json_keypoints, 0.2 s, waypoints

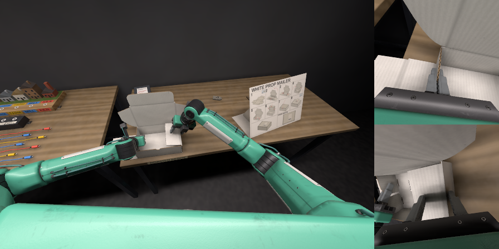R 566 74 88, 10 42 -90, 19 -90 -40, 52. L 553 300 42, 74 15 -65, 20 -98 0, 2. Base. Camera 131 4 661, 65 2 -76, 3 -100 0
{"right": {"points": [554.4, 23.5, 196.0, 559.6, 106.7, 102.3, 573.3, 41.9, 73.4]}, "left": {"points": [464.4, 281.7, 120.3, 555.6, 289.3, 42.0, 551.2, 310.8, 42.0]}, "base": [0.0, 0.0, 0.000]}

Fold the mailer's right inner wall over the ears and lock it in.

{"right": {"points": [541.4, 62.0, 190.9, 562.2, 111.5, 78.1, 576.1, 43.9, 72.3]}, "left": {"points": [464.5, 282.4, 116.4, 556.2, 291.0, 38.9, 552.2, 310.6, 38.9]}, "base": [0.2, -0.1, 0.000]}
